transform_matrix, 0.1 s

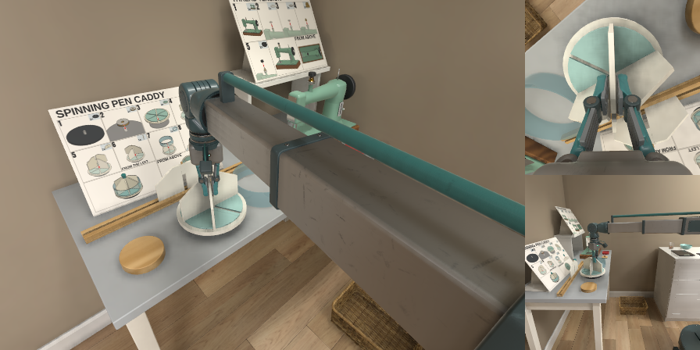R 888 -161 123, 0 0 -100, 50 86 0, 10. Base. Camera 402 121 541, 60 -57 -56, -68 -73 2
matrix: -0.865 0.502 0.001 0.888 0.502 0.865 0.002 -0.161 0.000 0.002 -1.000 0.123; gripper: 0.010
base: 0.000 0.000 0.000

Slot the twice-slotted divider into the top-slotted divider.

matrix: -0.865 0.502 0.000 0.888 0.502 0.865 0.002 -0.161 0.001 0.002 -1.000 0.123; gripper: 0.015
